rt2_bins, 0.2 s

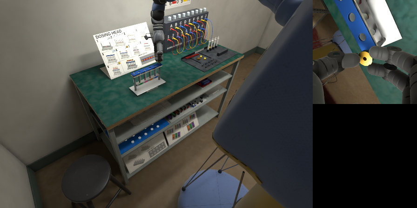R 712 -94 957, -33 24 -91, 71 -57 -41, 12, tips 0 -19 159, 15 16 160, -15 15 160. Base. Camera 26 554 1474, 54 -49 -68, -67 -74 -1

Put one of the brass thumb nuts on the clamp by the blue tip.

0 128 128 126 128 128 128 254 128 128 128 128 128 128 128 128 128 128 128 128
